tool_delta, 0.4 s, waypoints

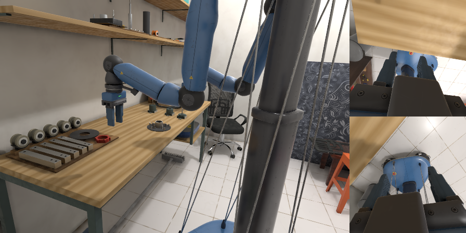R 98 273 1201, 0 100 0, 82 0 57, 76. L -230 272 805, 0 100 0, 37 0 93, 42. Base. Camera 483, 1 29 96, 100 -5 0

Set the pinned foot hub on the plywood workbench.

R501499501500500500500 L501500501500500500500 B556523496
